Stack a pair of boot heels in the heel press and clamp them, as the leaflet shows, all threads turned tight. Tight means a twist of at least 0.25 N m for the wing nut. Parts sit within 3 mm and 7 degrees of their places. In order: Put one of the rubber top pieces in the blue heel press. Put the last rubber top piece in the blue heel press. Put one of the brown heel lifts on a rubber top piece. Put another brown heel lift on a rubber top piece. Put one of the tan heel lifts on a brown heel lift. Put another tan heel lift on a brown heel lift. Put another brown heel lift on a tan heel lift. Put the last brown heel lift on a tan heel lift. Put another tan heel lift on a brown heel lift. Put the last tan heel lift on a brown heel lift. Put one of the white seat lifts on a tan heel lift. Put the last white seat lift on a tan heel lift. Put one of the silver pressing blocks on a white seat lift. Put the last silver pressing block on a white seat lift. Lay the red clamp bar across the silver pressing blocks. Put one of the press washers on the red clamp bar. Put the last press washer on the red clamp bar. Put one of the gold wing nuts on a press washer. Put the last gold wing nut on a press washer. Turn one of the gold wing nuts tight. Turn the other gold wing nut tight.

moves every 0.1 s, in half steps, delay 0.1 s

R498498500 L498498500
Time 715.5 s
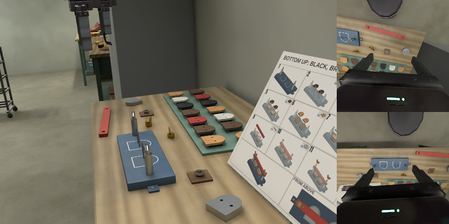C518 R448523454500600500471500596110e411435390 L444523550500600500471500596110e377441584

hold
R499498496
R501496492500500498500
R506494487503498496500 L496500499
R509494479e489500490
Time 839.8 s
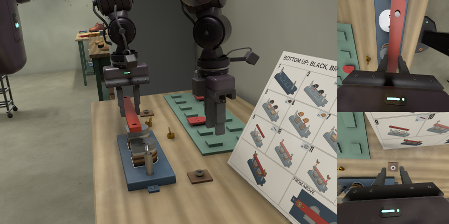C518 R520571428500600500529500404039e479474372 L470570461499600500402499480028e447472527

L523494447e512502441
L516494466e507504459
L509494483e504504476
L501494494500498500500e502502488
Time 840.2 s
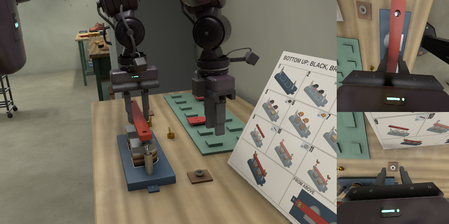C518 R520571428500600500529500404039e479474372 L476570449500600500402500479028e450472513

L498494500e501500494
Le501500496
hold
hold
hold
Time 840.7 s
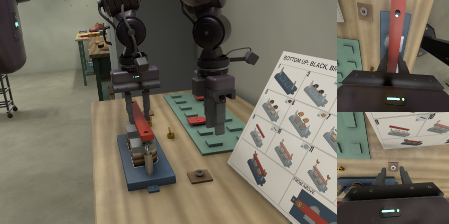C518 R520571428500600500529500404039e479474372 L476570449500600500402500478028e450472512

hold
R495496503 L495494503
R495496505 L495494505
hold
R496498501
hold
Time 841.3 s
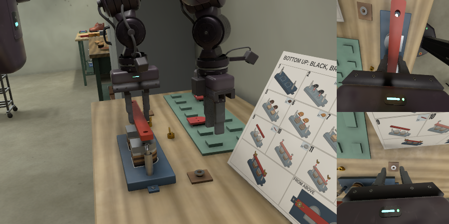C518 R520571428500600500529500404039e479474372 L476570449500600500402500478028e450472513

hold
L498498502
L498504502
L496506501
L496504499
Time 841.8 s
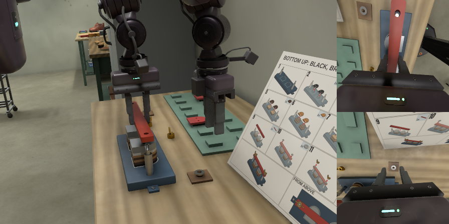C518 R520571428500600500529500404039e479474372 L476572449500600500402500478028e450473513

L496504499
L496506501
L497506504
L498506502
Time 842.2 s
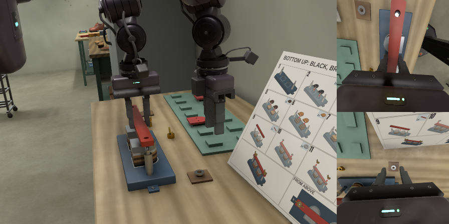C518 R520571428500600500529500404039e479474372 L476574449500600500402500478028e450474512

L498508502
L498508502
L498506502
L496504501
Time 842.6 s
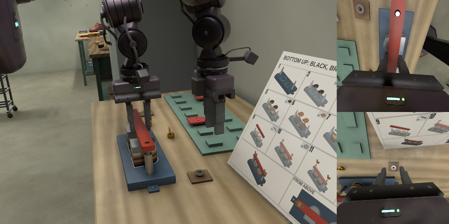C518 R520571428500600500529500404039e479474372 L476577449500600500402500478028e451476511

L495504503
L496504501
L498502502
L498502502
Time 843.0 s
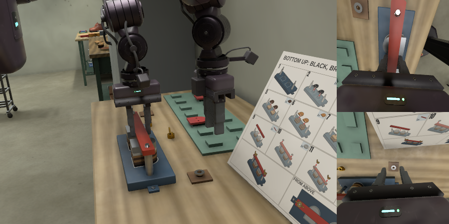C518 R520571428500600500529500404039e479474372 L476579449500600500402500478028e451477511

L496500501
L496498501
hold
hold
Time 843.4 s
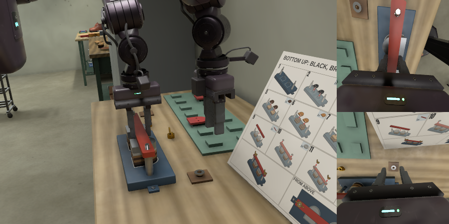C518 R520571428500600500529500404039e479474372 L476580449500600500402500478028e451478511

L498500502500500500510
hold
hold
hold
hold
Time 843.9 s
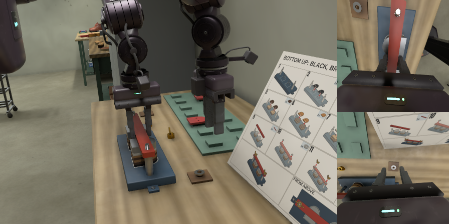C518 R520571428500600500529500404039e479474372 L476580449500600500402500478037e451478511

hold
R492496501 L496490501
R484494497 L496474501
R471510493 L496464512500494500500
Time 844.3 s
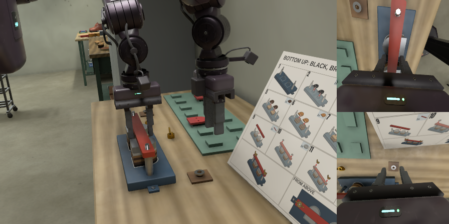C518 R519571428500600500529500404039e479474372 L476580449500600500402500478038e451478511

R455538489 L495462528500484500500
R456558487 L495472556500466500500
R471562493 L496486586500446500500
R484552499 L496498613500432500500e474504595
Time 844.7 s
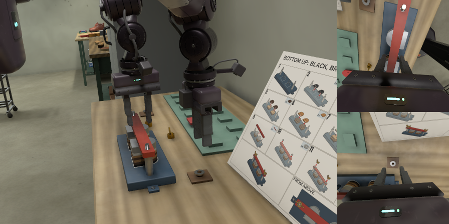C518 R512578426500600500529500404039e478477368 L475573455500600500406500465038e450474518

R493530503 L494500625498426500500e463506601
R498512502 L491498626500422500500e453504604
L491498626500420500500e447490589
L492502624502420500500e444490580
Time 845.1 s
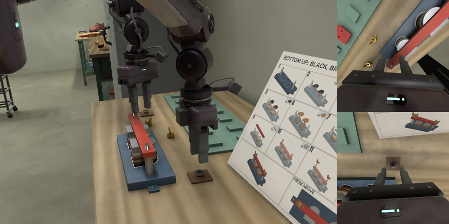C518 R510587426500600500529500404039e479481368 L475572482500600500440500420038e441475541

L492506622502422500500e441502575
L494518625500422500500e440516567
L495528627500422500500
L493534627500422500500
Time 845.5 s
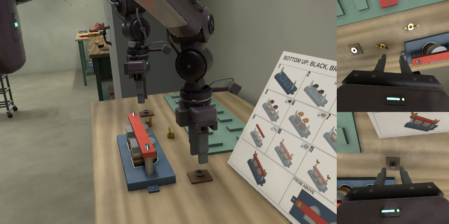C518 R510587425500600500529500404039e479481368 L474574509500600500497500400038e427475559

L494534625500422500500
R496498499 L493534616502428500500
L493534602502436500500
L496526574502452498500
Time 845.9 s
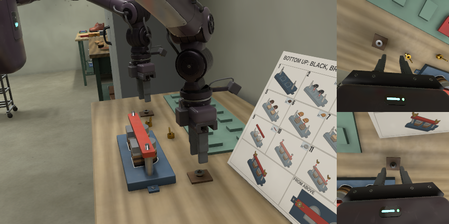C518 R510587426500600500529500404039e479481368 L473582537500600500554500416038e414481570

L497514540500474498500
L497506516500490500500
hold
hold
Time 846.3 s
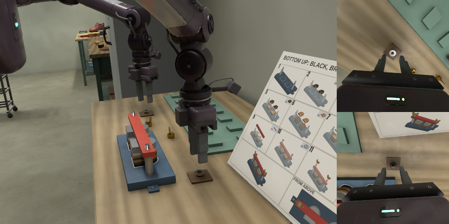C518 R510587426500600500529500404039e479481368 L472587549500600500573500431038e410484572

hold
hold
hold
hold
R498500498 L501498496
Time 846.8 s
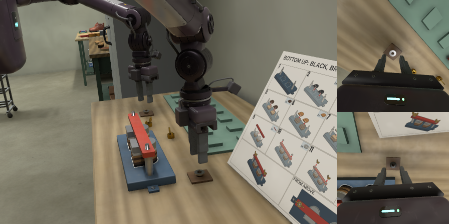C518 R510587426500600500529500404039e479481368 L472587548500600500573500431038e410484572

R499500496
L498498498
hold
R498498500
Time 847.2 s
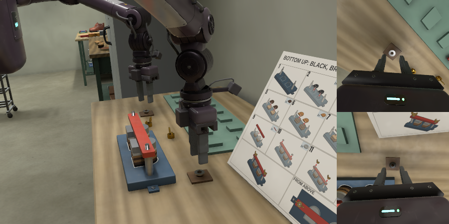C518 R510587425500600500529500404039e479481368 L473587548500600500573500431038e410484572

R498500500
R498508500 L496508499
R498518500 L496518499
R498526500 L496526499
R498530500 L496532501
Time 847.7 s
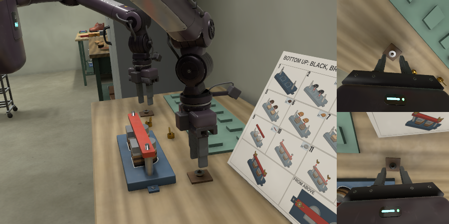C518 R510590425500600500529500404039e479482369 L472589548500600500573500431038e411485572

R496528497 L496528501
R498520500500500498462 L496520497500500500462
R498512500 L498512498
R498506498500500500500 L498506500
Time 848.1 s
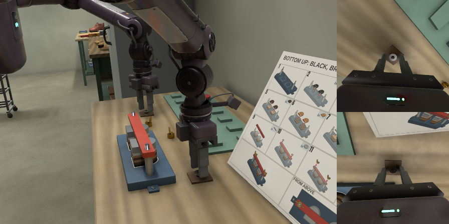C518 R510595425500600500529500404039e480485370 L472595548500600500573500431038e412488571

L498502500
hold
hold
hold
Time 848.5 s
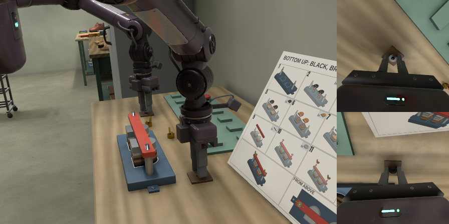C518 R510596425500600500529500404023e480486370 L472596548500600500573500431022e412489571

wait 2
R498484500 L496482497
R494466499 L497462491
R480436499e492468485 L497432471
R462410496e486454475 L493406444
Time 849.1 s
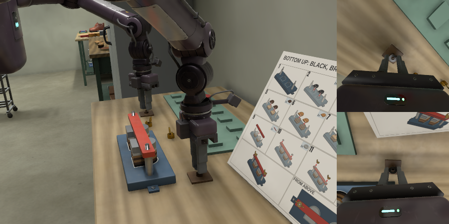C518 R510592425500600500529500404023e479484369 L472592548500600500573500431022e411487571

R432398493e476454462 L492394412e518454491
R404400490e471460455 L491396383500500500500e539430470
R398412489e470466461 L491412371e556422453
R408430491e476460476 L489432369e563430439
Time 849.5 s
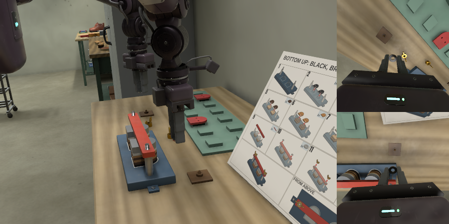C518 R496571425501600500529500404023e473474359 L471571529501600500573499431022e414476569

R438460496e486468490 L489464369e567460436
R468486499 L493490371e572488433
R486504502 L493502385e566498432
R496510501 L494500402e552482430
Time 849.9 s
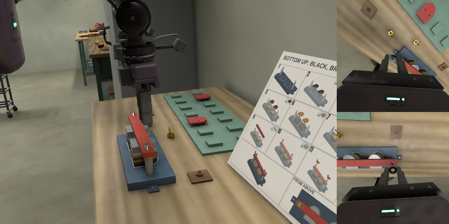C518 R482561423501600500529500404023e469468355 L469561500500600500573500431022e428466555

R496510499 L493498434e533484447
R496506501 L493498466e517496472
R495502503 L496504489
L498512502
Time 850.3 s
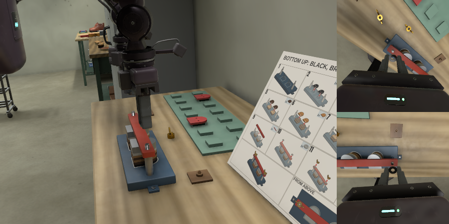C518 R482564423500600500529500404023e470469356 L468562484500600500573500431022e436463545

L497512504
L498506502
L498502500
hold
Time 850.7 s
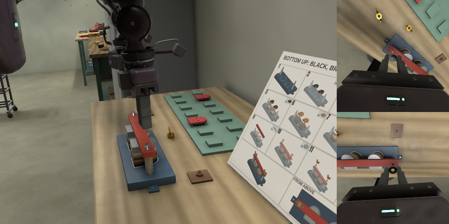C518 R482564424500600500529500404023e470469356 L468564485500600500573500431022e436464544

hold
hold
hold
hold
L497500504
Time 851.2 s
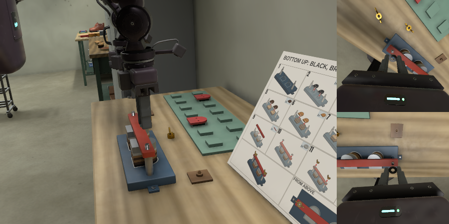C518 R482564423500600500529500404023e470469356 L468564484500600500573500431022e437464544

R498498502
hold
hold
R498514502 L496512501
R498528502 L496528501
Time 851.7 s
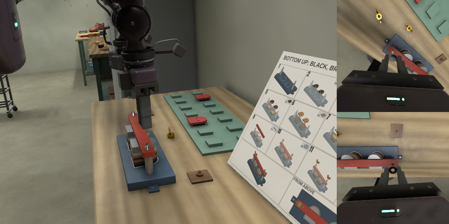C518 R482564424500600500529500404023e470469356 L468564485500600500573500431022e436464545

R498534502 L498536502
R498534502 L498534502500498500500
R496528501 L498528502
R496520501 L496520501
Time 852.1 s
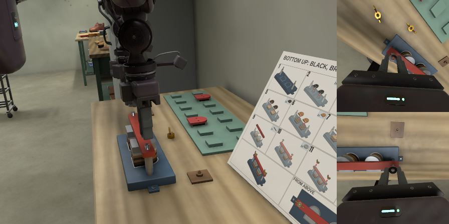C518 R482571424500600500529500404023e472472357 L468571485500600500573500432022e438469544

R496514499 L496514499
R498512500 L496512499
R498506502
hold
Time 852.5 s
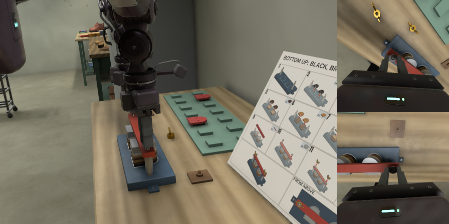C518 R482575424500600500529500404023e472474358 L468575485500600500573500432022e439471543

L498500502
hold
R498500502 L498500502
R498506502 L498506502
R498512502500500500511 L498512502500500500512
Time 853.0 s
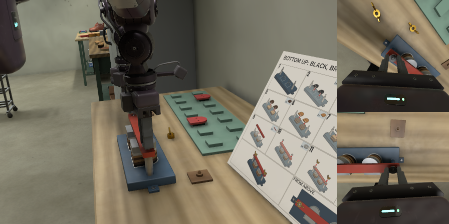C518 R482576424500600500529500404023e473475358 L468576485500600500573500432022e439471543

R498510502 L498510502
hold
hold
hold
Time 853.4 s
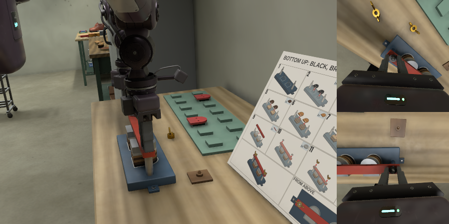C518 R482578424500600500529500404023e473475358 L468578485500600500573500432028e440473543

hold
hold
hold
R498496502 L498496502
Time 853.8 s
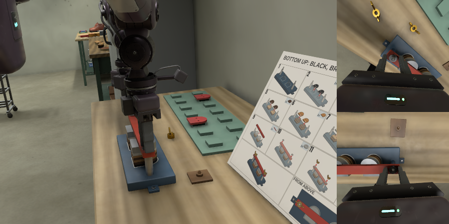C518 R482578424500600500529500404034e473476358 L468578485500600500573500432034e440473543

R499484504 L498484502500498500500
R500472510500502500532 L495472505500492500532
R502474527 L492470513500472498500e488484514
R504482547500502500500 L488474522500450498500e482490523
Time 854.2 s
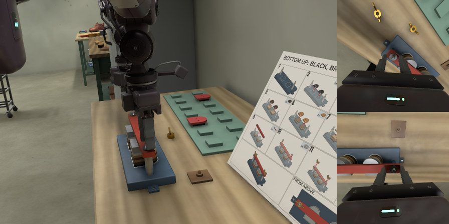C518 R482575425500600500529500404048e473474359 L468575485500600500575500434034e439471544

R511490569500504500500e531488570 L484484534500430500500e479504531
R514496585500504500500 L481494541500414500500e473512542
R515498594500504500500 L480500545498408500500e471520540
R515500596500504500500 L479500543498406500500e469516538
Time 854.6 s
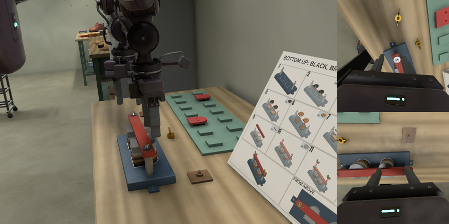C518 R485572439500600500526500404066e479472372 L465571492501600501598500480057e434471551

R517502596500506498500 L479498541500406500500
R515510594 L479498541500406500500
R515520594502504500500 L479500541500406500500e469496525
R517530596502506500500 L481500539500408500500e470490523
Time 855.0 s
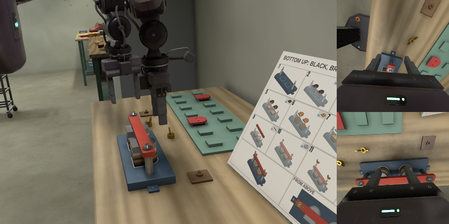C518 R489574460500600500523500403066e483474393 L461571502501600500587500550066e426475560

R517534592 L482498536500418500500e470502523
R516536586500504498500 L485498530500432500500
R513534569500504498500 L489498518500456500500
R508528550 L495498507500478500500
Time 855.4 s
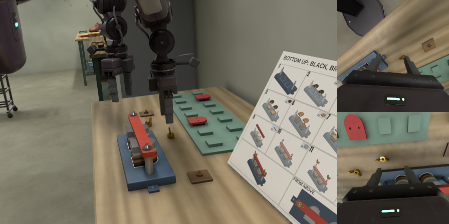C518 R493581481499600500519500402066e482481415 L457571510501600500541499591066e419474566

R506520525502502498500 L498498500500492500500
R503510509
hold
R498500498 L499498496500500500500
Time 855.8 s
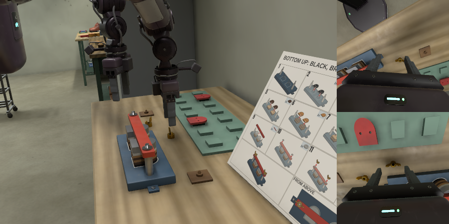C518 R494586489500600500518500402066e480485423 L457571511501600500531500595066e417475567

hold
hold
hold
hold
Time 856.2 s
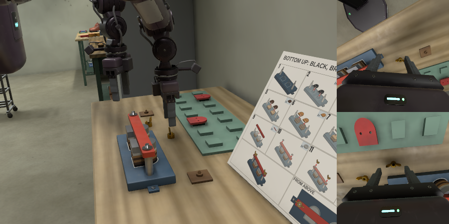C518 R494586489500600500518500402066e480485423 L457571511500600500531500595066e417475567

R499498496 L499498496
R499498494 L499498494
hold
R499498496
hold
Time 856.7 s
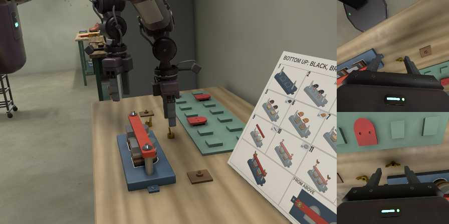C518 R494586489500600500518500402066e480485423 L457571511500600500531500595066e418475566

hold
R498508498
R499518496
R499524496
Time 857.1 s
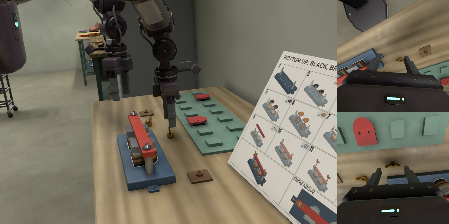C518 R494588489500600500518500402066e480485423 L457571511501600500531500595066e418475566

R498528498
R498526500
R496520497500500500460
R499512496500500500460
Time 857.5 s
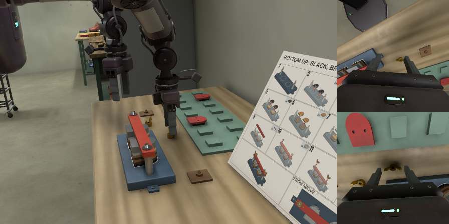C518 R494594489500600500518500402066e479489424 L457571511500600500531500595066e418475566

R498506498500500500460
R498502498
hold
R498498498500500500460
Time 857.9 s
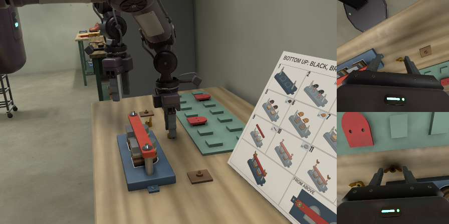C518 R494595489500600500518500402052e479490425 L457571511501600500531500595066e418475566

R498498498500500500490
R498498498500500500490
R498498498500500500490
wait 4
R499486496
R497468493
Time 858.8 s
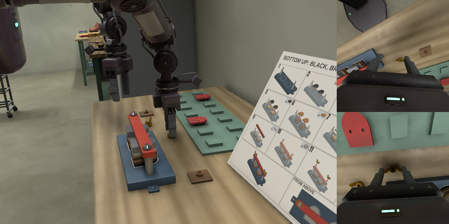C518 R494595489500600500518500402051e479490425 L457571511500600500531500595066e418475566

R495440483500494500500
R493416466500488500500e513440460
R488402439500476500500e516428430 L499498496
R480402410500466500500e511424407
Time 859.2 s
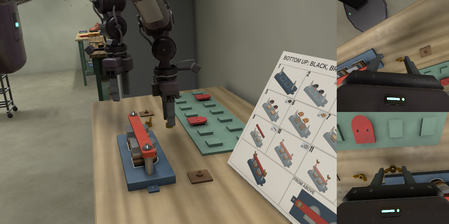C518 R494583485500600500522500403051e481482419 L457571511500600500531500595066e418475566

R478404389500458502500
R475412380500454502500
R475438378500452502500
R475468378498452502500
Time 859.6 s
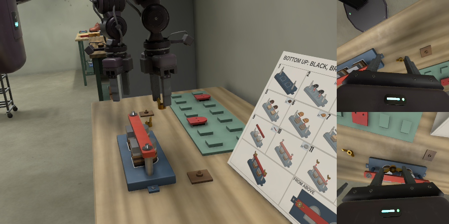C518 R489562463501600501551500414051e482465394 L457571510500600500531500595066e418475566

R475488378498452502500
R477498383498454500500e462496397
R479500395498458500500e459500406
R482500414500466502500e460506421
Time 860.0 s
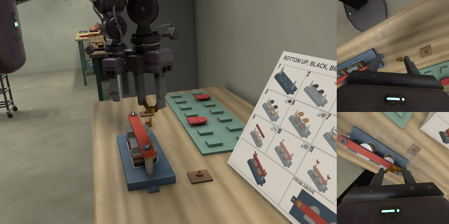C518 R485558437501600500578500438051e474462368 L457571510500600500531500595066e418475566

R487500445500478502500
R492500474498490500500
R497506491
R498512500
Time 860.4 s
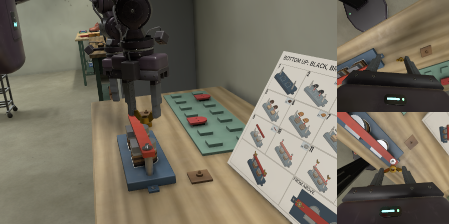C518 R482558423500600500588500453051e468463356 L457571510501600500531500595066e418475566

R498510502500500500500
R496506499
hold
hold
